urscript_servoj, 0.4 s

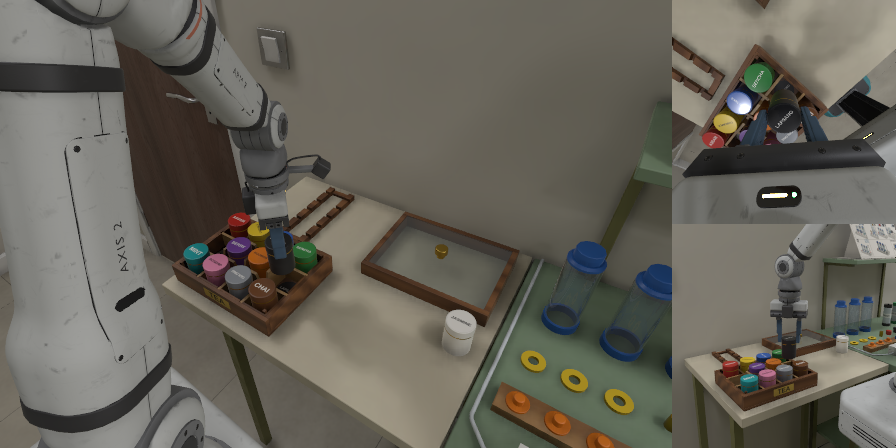R joints -26 13 126 0 41 68, 421 173 137, 0 0 -100, -67 -74 0, 47. Torso joints 524. Base. Camera 53 -271 627, 60 50 -63, 61 -79 -5
servoj([-0.4460, 0.2334, 2.1913, 0.0014, 0.7201, 1.1812])
rq_move(145)
set_torso([0.524])
set_base([0.000, 0.000, 0.0000])

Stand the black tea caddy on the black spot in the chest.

servoj([-0.4452, 0.2657, 2.2044, 0.0017, 0.6754, 1.1802])
rq_move(155)
set_base([0.000, 0.000, -0.0003])
